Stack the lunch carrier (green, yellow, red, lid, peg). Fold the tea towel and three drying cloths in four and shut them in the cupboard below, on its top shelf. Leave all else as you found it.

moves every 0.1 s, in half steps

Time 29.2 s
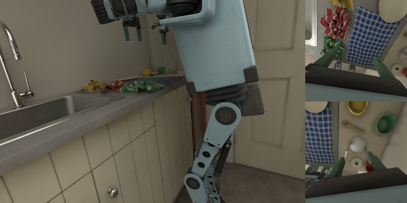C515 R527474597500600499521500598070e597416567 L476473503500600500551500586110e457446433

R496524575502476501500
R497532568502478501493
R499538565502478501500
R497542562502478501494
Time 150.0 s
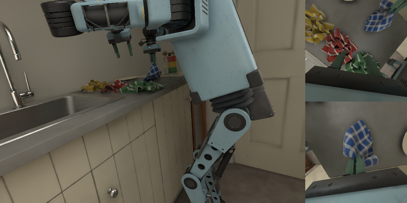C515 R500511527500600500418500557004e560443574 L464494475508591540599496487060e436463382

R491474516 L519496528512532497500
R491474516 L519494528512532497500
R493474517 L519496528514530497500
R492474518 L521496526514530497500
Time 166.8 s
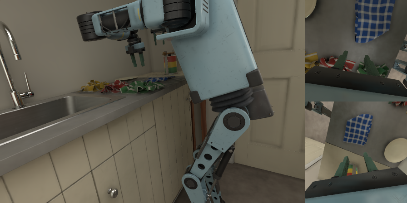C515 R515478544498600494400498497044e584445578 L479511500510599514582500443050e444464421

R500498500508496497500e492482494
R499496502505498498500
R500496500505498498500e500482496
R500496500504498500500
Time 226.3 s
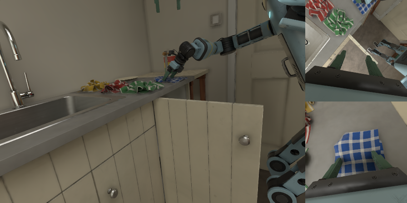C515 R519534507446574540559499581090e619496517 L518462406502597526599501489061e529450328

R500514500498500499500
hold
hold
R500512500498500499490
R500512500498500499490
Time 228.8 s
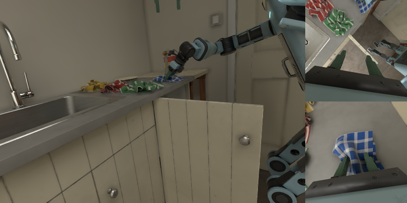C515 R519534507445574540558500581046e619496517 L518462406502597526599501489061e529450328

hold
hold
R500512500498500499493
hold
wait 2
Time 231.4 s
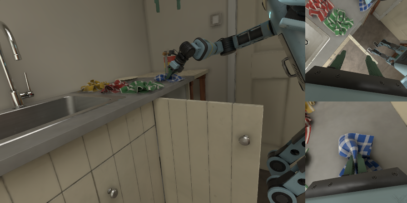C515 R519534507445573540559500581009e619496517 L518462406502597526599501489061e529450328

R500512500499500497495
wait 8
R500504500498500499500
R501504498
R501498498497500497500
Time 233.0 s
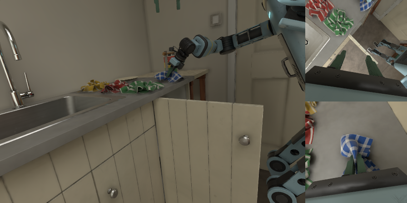C515 R520528506446575539558500581008e619494518 L518462406502597526599501489061e529450328

R510462491
R513460490
R513458490498500499500
R513460490e501476507
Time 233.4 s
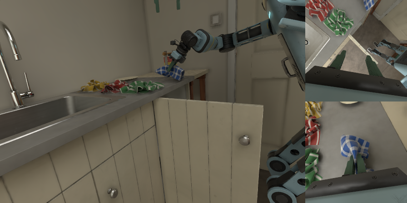C515 R523519504446575538558500581008e619491519 L518462406502597526599501489061e529450328

R513468490500500500500
R509478495
R503490497
hold
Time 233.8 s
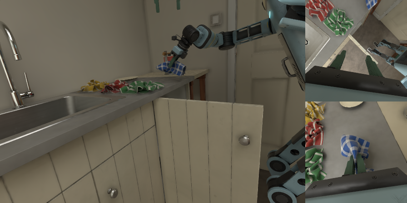C515 R525514502446575538558500581008e620488520 L518462406502597526599501489061e529450328

R500498500
hold
hold
hold
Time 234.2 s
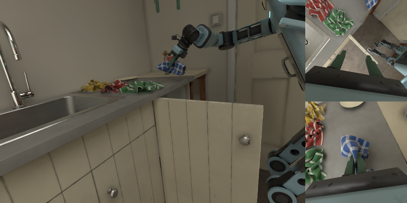C515 R525514502446575538558500581008e619488520 L518462406502597526599501489061e529450328

R500502500
R503502499
R506502496
R515500489
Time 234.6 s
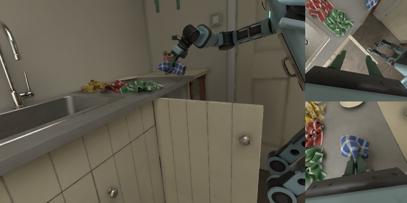C515 R526514502446575538558500581008e620488520 L518462406502597526599501489061e529450328

R529500478
R541500470
R550502465
R553500462e513504510
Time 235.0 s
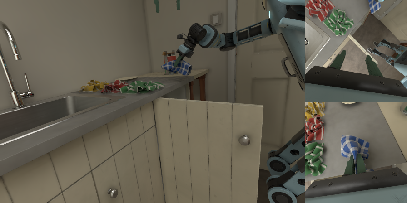C515 R534514496446575538558501581008e622490522 L518462406502597526599501489061e529450328

R554500460e509502508
R554500460e507504505
R553502462e506508502
R553502462e504508502
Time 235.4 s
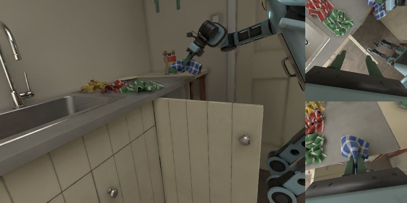C515 R546514487446575538558501581008e624491524 L518462406502597526599501489061e529450328

R553508462e502508501
R553516462e501494503
R551526461e498480504
R551538463e497484503
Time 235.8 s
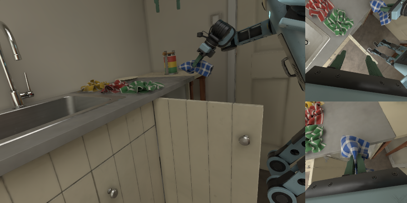C515 R558518479446574539558501581008e624490524 L518462406502597526599501489061e529450328

R547550466e497504497
R538556473e495506496
R523560482e497508497
R513564490e502522496
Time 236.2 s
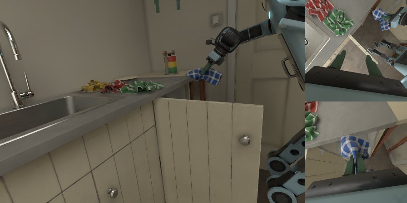C515 R566530473446575539558500581008e624491523 L518462406502597526599501489061e529451328

R504566495e508530497
R503570499e509534495
R501568498
R501568498
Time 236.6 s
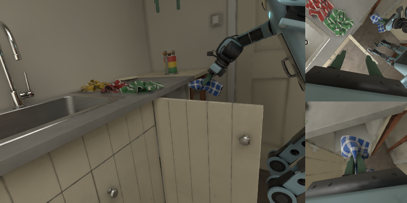C515 R566544472446575539558500581008e625498522 L518462406502597526599501489061e529450328

R501566498
R503564499e509528493
R503560499e507522494
R500550500
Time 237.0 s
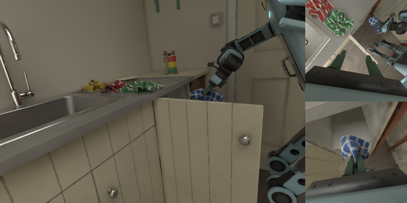C515 R566558472446575539558500581008e627505520 L518462406502597526599501489061e529450328

R500534500
R500514500
R501504498
hold
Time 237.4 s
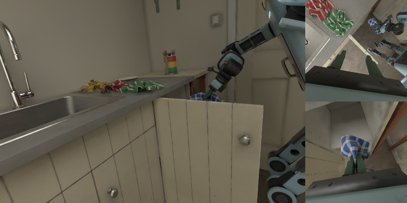C515 R567563472446575538558500581008e628507520 L518462406502597526599501489061e529450328

R500500500
hold
hold
R501506498e509522499 L500506500e497510503
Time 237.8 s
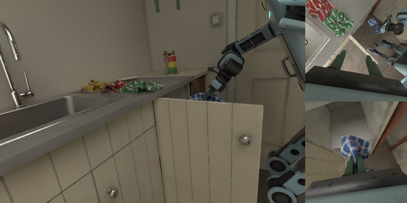C515 R567563472446575538558500581008e628507520 L518462406502597526599501489061e529450328

R501518498499500497500e526562496 L499520502e490530509
R503532499e534592493 L497534501499500497500e486546512
R503540499500500500500e533604490 L499540502e486554512
R501546498e532606486 L499546502e488558508
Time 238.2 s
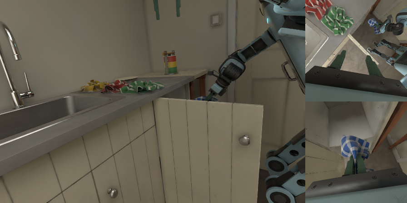C515 R567569472447576538558500581008e634525518 L517468407503597526599500489061e527459330

R498548499e532600481 L500548500e494548499
R498544499e525586482 L501544498e498536495
R500538500e519574486 L501538498e500532496
R500534500e514568488 L500536500e499532497
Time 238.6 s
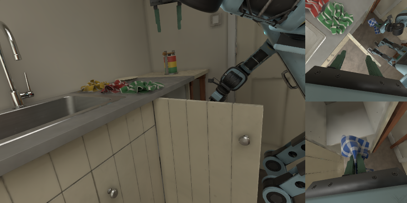C515 R567579472447576538558500581008e640544514 L518478407503597526599500489061e526469329

R498536499e514568487 L500536500e499532497
R498538499e516568483 L500538500e500532496
R500540500e519566482 L500540500e501532494
R500536500e515560485 L500538500e500532496
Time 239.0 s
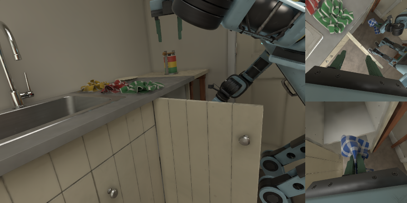C515 R567589472447576538558500581008e643559511 L518488407503597526599500489061e526476328

R498538499e516560483 L501536498e500532496
R498536499e516558483 L501536498e500532496
R499534502e516558483 L500536500e500530496
R500536500e518560479 L500538500e500530496
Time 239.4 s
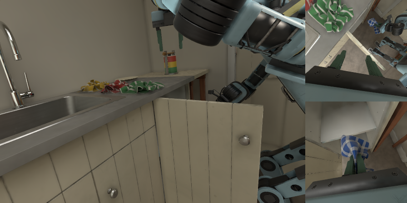C515 R567597472447576538558500581008e646572507 L518496407503597526599500489061e525483327

R500536500501500503500e518560479 L500536500e500532496
R498538499e520564474 L500538500e500532496
R498540499e523568466 L502540501e500534496
R499534502e521568461 L502534501501502503500e499532497
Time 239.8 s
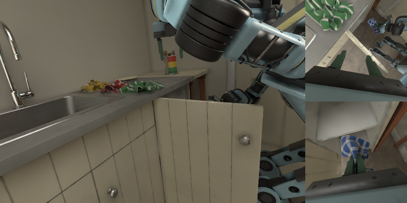C515 R567605472446575538558501581008e651586501 L518504407503597526599500489061e525490326

R499522502e517562460 L501522498e500526500
R498510499e518544458 L501510498
R498502499502500501500e513520469
R500500500
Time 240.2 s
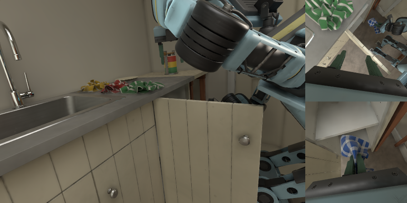C515 R566608472446575538558500581008e654595493 L518507406502597526599501488061e525493326

hold
L500502500
hold
hold
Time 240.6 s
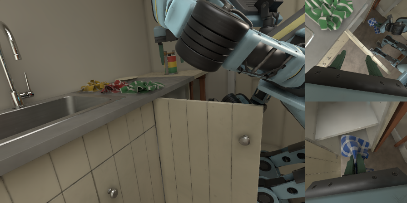C515 R566608472446575539558500581008e655595493 L518507406502597526599501488061e525493326

hold
hold
hold
R496500505
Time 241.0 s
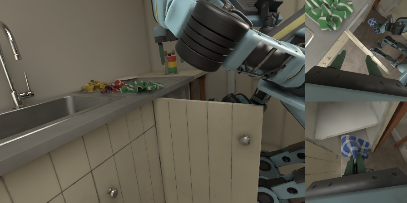C515 R567608472446575538558500581008e655595493 L518507406502597526599501488061e525493326

R490502509
R477504518
R467504527
R457504534
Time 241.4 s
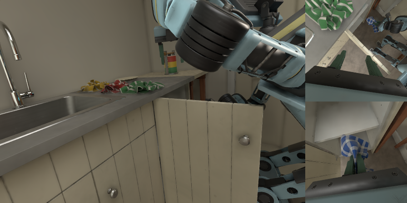C515 R562609476446575539558500581008e652594494 L518507406502597526599501488061e525493326

R454506537
R453506539e474486519
R453506539
R452506541500498500500
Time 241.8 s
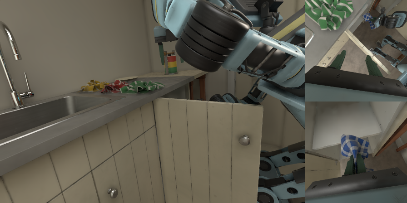C515 R551610484446575539558500581008e646591497 L518507406502597526599501488061e525494326

R452506541
R453504539
R451504538501500503500
R450506540e470482513
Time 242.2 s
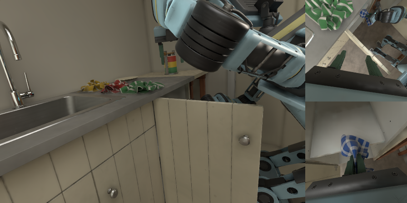C515 R541611493445575538558500582008e641589499 L518507406502597526599501488061e525494326

R452506541
R450504542
R450504540
R450504540
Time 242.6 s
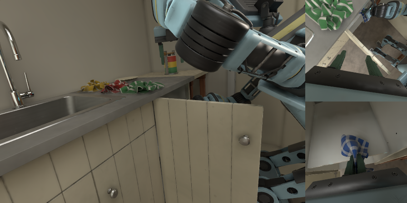C515 R530612502445574538558501582008e633584500 L518507406502597526599501488061e525494326

R450504542
R450504542
R450504540
R451504542e459468504
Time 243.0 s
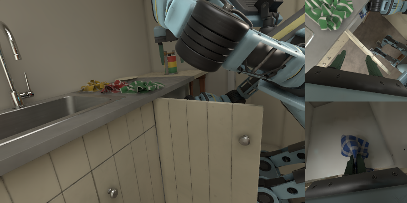C515 R520613510445574538558501582008e625579500 L518507406502597526599501488061e525494326

R451504542e457464503
R456504538
R461502531
R474502521
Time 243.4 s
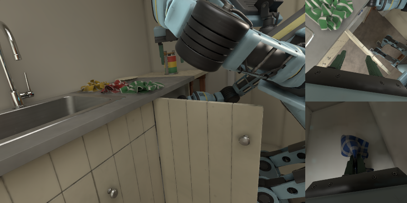C515 R508614519445574538558501582008e616572500 L518507406502597526599501488061e525493326

R486500512
R495500507
R497500501
hold
